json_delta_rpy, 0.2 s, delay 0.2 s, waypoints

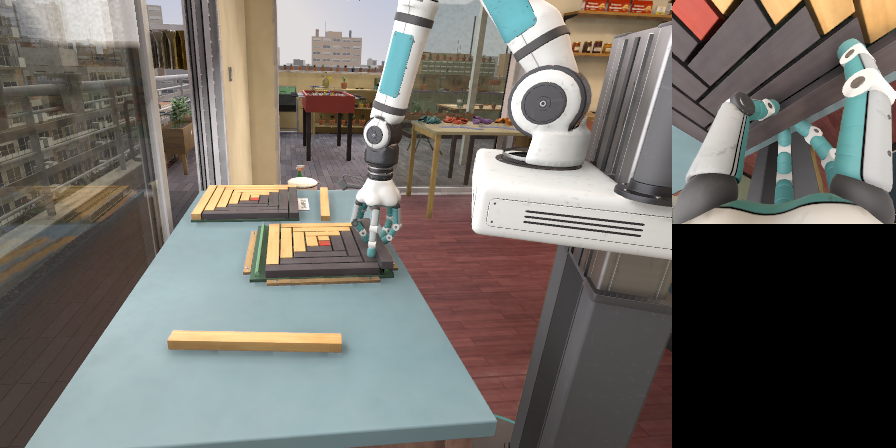R 369 -94 40, 0 0 -100, -91 -41 0, 27, tips 0 -22 146, 89 -29 145, 12 17 147, -12 17 147, -89 -29 145. Base. Camera 193 819 424, 27 -89 -36, -95 -30 3

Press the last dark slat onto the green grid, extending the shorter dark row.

{"arm": {"position": {"x": -2.5, "y": -1.0, "z": 2.6}, "rotation": {"roll": -0.1, "pitch": 0.3, "yaw": 0.3}, "grip": 0.23, "thumb": {"thumb_x": 0.0, "thumb_y": -7.0, "thumb_z": 0.2}, "index": {"index_x": 5.5, "index_y": -2.0, "index_z": -2.5}, "middle": {"middle_x": 4.4, "middle_y": 4.5, "middle_z": -0.8}, "ring": {"ring_x": -4.9, "ring_y": 4.5, "ring_z": -0.5}, "little": {"little_x": -5.5, "little_y": -1.5, "little_z": -3.0}}, "base": {"forward": -0.2, "left": 0.0, "turn_left": 0.0}}
